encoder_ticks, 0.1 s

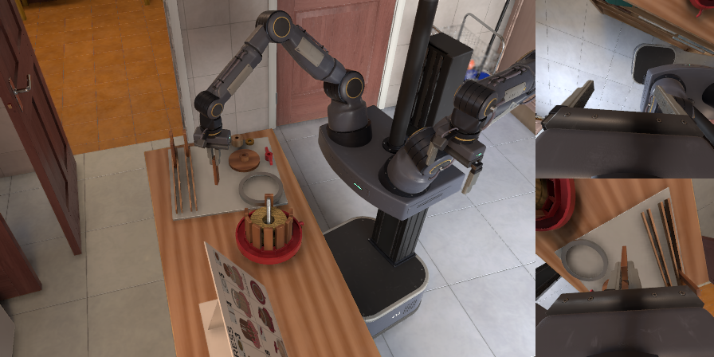R joints 1 42 3 80 -25 61 -36, 553 -231 173, 0 0 -100, 75 -66 0, 10. L joints -4 -33 -10 110 -25 100 -9, 180 360 404, 0 0 -100, 0 -100 0, 110. Torso joints 531. Base. Camera 1014 874 1233, -37 -62 -69, -85 52 0
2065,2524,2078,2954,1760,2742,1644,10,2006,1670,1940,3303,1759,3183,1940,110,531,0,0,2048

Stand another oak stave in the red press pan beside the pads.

1991,2539,2067,2971,1774,2735,1778,0,2006,1669,1940,3303,1760,3183,1940,110,531,0,0,2048
